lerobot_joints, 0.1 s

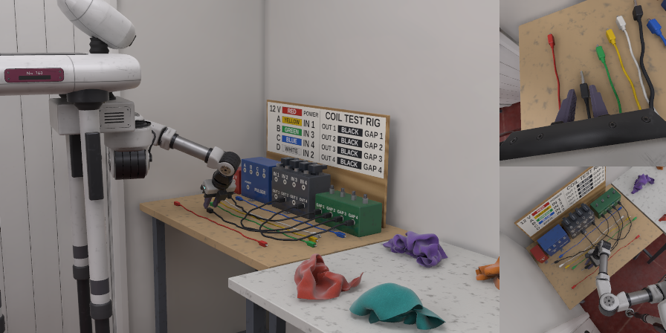R joints -83 100 108 117 119 96 -133, 604 339 35, -8 64 -77, 99 11 -1, 26. Torso joints 619. Base. Camera -157 -1826 617, 38 90 -19, 92 -39 0
{"j1.pos": -82.7, "j2.pos": 100.4, "j3.pos": 108.2, "j4.pos": 117.3, "j5.pos": 118.8, "j6.pos": 96.4, "j7.pos": -132.6, "grip.pos": 23, "t1.pos": 618.6, "forward.pos": 0.0, "left.pos": 0.0, "turn_left.pos": 0.0}

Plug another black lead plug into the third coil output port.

{"j1.pos": -82.5, "j2.pos": 99.2, "j3.pos": 109.8, "j4.pos": 116.3, "j5.pos": 120.4, "j6.pos": 95.4, "j7.pos": -133.0, "grip.pos": 23, "t1.pos": 618.6, "forward.pos": 0.0, "left.pos": 0.0, "turn_left.pos": 0.0}
